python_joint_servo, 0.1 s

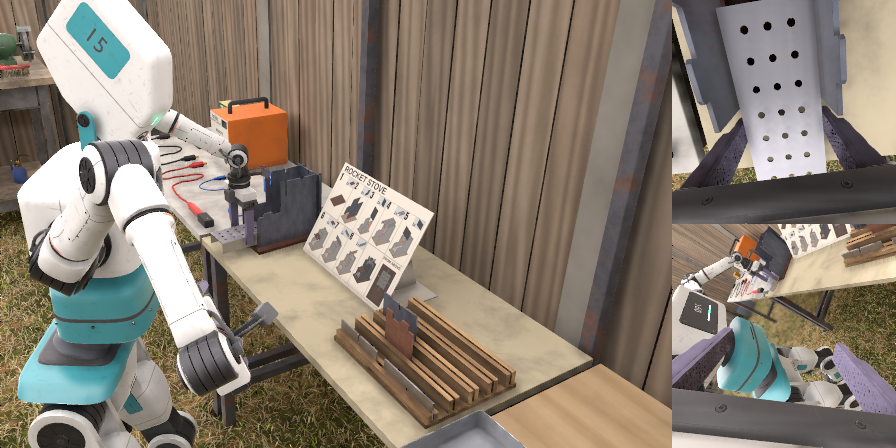R joints 148 25 134 88 37 113 90, 329 -358 348, -9 90 -42, 45 -34 -83, 128. L joints 53 107 -83 102 -85 59 -152, 254 586 31, 1 0 -100, 54 -84 1, 87. Torso joints 362. Base. Camera 478 -1226 951, 3 90 -44, 100 -3 2
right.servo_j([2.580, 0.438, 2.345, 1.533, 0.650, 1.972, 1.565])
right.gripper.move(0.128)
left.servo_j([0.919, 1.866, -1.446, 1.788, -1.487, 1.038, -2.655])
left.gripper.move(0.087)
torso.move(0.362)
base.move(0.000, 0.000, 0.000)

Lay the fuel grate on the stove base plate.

right.servo_j([2.580, 0.441, 2.345, 1.532, 0.649, 1.972, 1.563])
left.servo_j([0.915, 1.839, -1.444, 1.758, -1.494, 1.029, -2.657])
left.gripper.move(0.077)
